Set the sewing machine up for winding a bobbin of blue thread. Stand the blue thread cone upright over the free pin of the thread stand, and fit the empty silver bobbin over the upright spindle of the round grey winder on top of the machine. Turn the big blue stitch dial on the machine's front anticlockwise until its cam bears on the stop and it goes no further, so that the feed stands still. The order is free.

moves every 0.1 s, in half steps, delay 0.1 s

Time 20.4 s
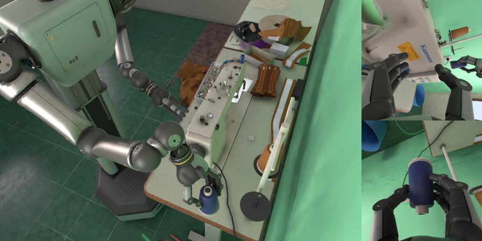C553 R514681319538586466564502577046t500467644i523524646m500530646r477523646e428668362 L489716423574528438486417446057t500538645i523464646m500463647r477464647e415677537

R559396467498450510500
R556400478499442507500
R547416491501442502500
R537432501504450495500
R525448505507462492500
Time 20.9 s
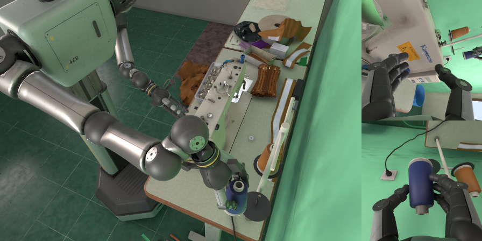C553 R530656312545589487520504598046t500467644i523524646m500530646r477523646e441638353 L489716423574528438486417446057t500538645i523464646m500463647r477464647e415677537

R516462505505474493500r500494499
R509474504503482494500
R502488504
L498498501
hold
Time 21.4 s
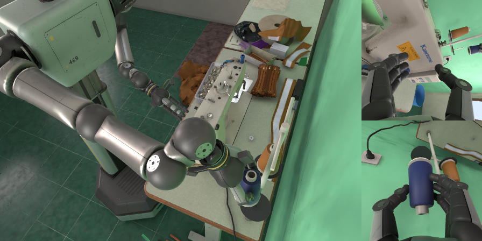C553 R534649314550587499502500600046t500467644i523524646m500530646r477523647e441630350 L489716423574528438486417446057t500538645i523464646m500463647r477464647e415677537

hold
R496496502
hold
R504498503
R515500503
R529504503
R538514503
